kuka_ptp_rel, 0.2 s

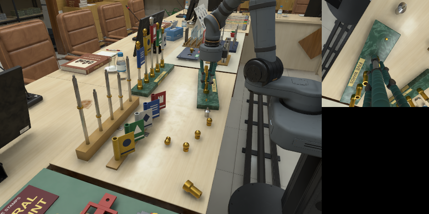R joints 1 33 9 128 -13 50 142, 432 -153 63, -1 0 -100, 16 99 0, 21. Torso joints 631. Base. Camera 293 849 535, 30 -80 -52, -93 -36 0

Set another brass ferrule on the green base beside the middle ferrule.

PTP_REL {A1 -0.03, A2 0.14, A3 -0.07, A4 0.12, A5 0.24, A6 -0.18, A7 0.76}
GRIP(15.2)
